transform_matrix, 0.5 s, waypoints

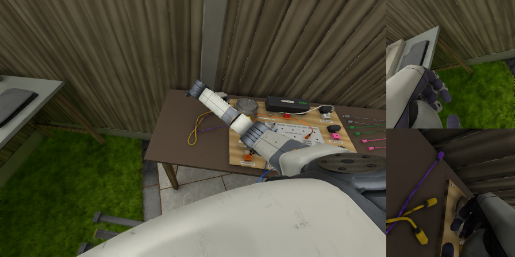R 577 -383 858, -41 -29 -86, 57 -82 1, 9, tips 18 30 106, 18 64 108, 6 44 74, -10 41 66, -21 39 60. L 390 469 1136, 0 0 -100, -100 1 0, 10, tips 17 -29 107, 18 -65 108, 6 -43 74, -10 -40 66, -21 -40 59. Base. Head -22 55. Camera 117 -27 1474, 53 -22 -82, -38 -93 0
right matrix: 0.713 0.568 -0.412 0.577 0.487 -0.823 -0.291 -0.383 -0.504 0.007 -0.864 0.858; gripper: 0.009; thumb: 0.018 0.030 0.106; index: 0.018 0.064 0.108; middle: 0.006 0.044 0.074; ring: -0.010 0.041 0.066; little: -0.021 0.039 0.060
left matrix: -0.006 -1.000 0.004 0.390 -1.000 0.006 0.002 0.469 -0.002 -0.004 -1.000 1.136; gripper: 0.010; thumb: 0.017 -0.029 0.107; index: 0.018 -0.065 0.108; middle: 0.006 -0.043 0.074; ring: -0.010 -0.040 0.066; little: -0.021 -0.040 0.059
base: 0.000 0.000 0.000
head: -0.387 0.959

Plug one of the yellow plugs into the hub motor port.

right matrix: 0.642 0.568 -0.515 0.575 0.439 -0.823 -0.360 -0.382 -0.629 0.005 -0.778 0.834; gripper: 0.010; thumb: 0.018 0.029 0.106; index: 0.017 0.065 0.108; middle: 0.006 0.044 0.075; ring: -0.010 0.040 0.066
left matrix: -0.006 -1.000 0.004 0.390 -1.000 0.006 0.002 0.469 -0.002 -0.004 -1.000 1.137; index: 0.017 -0.064 0.108
